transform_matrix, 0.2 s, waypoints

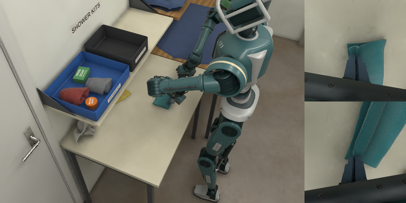R 372 -132 816, 37 5 -93, 70 64 31, 3. L 357 70 811, 37 3 -93, 90 -23 36, 4. Base. Camera -87 1227 2255, 28 -59 -76, -91 -42 -1
right matrix: -0.613 0.698 0.371 0.372 0.764 0.643 0.051 -0.132 -0.203 0.315 -0.927 0.816; gripper: 0.003
left matrix: 0.207 0.904 0.375 0.357 0.972 -0.235 0.029 0.070 0.114 0.358 -0.927 0.811; gripper: 0.004
base: 0.000 0.000 0.000

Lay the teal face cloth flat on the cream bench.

right matrix: -0.612 0.698 0.372 0.372 0.764 0.643 0.051 -0.132 -0.204 0.316 -0.927 0.816; gripper: 0.032
left matrix: 0.206 0.901 0.382 0.357 0.972 -0.235 0.029 0.071 0.116 0.365 -0.924 0.811; gripper: 0.041
